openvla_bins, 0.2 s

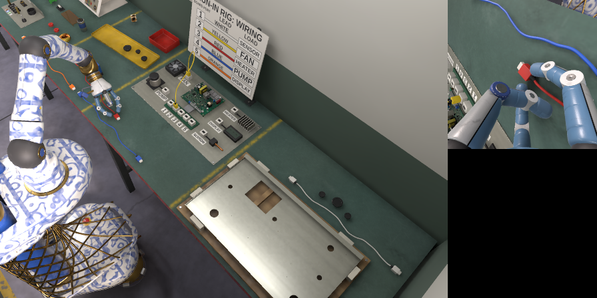R -479 -164 1636, 43 86 26, -42 -6 90, 31, tips 0 28 103, 18 10 147, -19 10 147. Base. Camera 2118, 0 -56 -83

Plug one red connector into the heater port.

130 134 131 128 128 128 56 128 128 128 128 128 128 128 128 128 128 128 128
